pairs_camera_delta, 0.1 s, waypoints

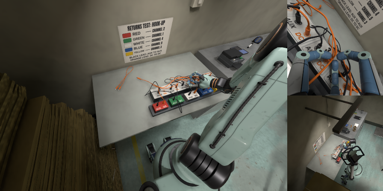R 338 -119 714, -61 -27 75, 65 -70 28, 15, tips 0 -19 132, 12 6 131, -12 7 131. Base. Camera 1503, 0 -53 -85

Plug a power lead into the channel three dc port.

position x=+1 y=+0 z=+0 rotation rx=+0.2 ry=-0.5 rz=+0.4 grip=+29 thumb thumb_x=+0 thumb_y=-10 thumb_z=+1 index index_x=+13 index_y=+9 index_z=+1 middle middle_x=-14 middle_y=+8 middle_z=+1 | base forward=+0 left=-1 turn_left=+0.0
